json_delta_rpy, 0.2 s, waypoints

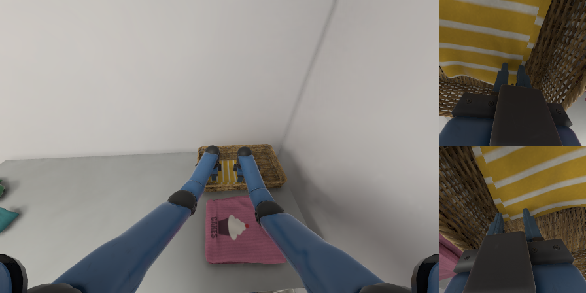R 666 -125 842, 7 1 -100, 99 -11 7, 40. L 671 35 843, 5 -1 -100, -100 -1 -5, 20. Base. Head 0 42. Camera 114 0 1600, 74 0 -67, 0 -100 0

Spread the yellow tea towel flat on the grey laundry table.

{"right": {"position": {"x": 2.0, "y": 0.0, "z": 16.0}, "rotation": {"roll": 1.1, "pitch": -0.8, "yaw": -15.0}, "grip": 0.55}, "left": {"position": {"x": 4.0, "y": 12.0, "z": 12.0}, "rotation": {"roll": 0.7, "pitch": -0.1, "yaw": -0.1}, "grip": 0.58}, "base": {"forward": -0.1, "left": -0.4, "turn_left": 0.0}, "head": {"pan": 0.0, "tilt": 0.1}}
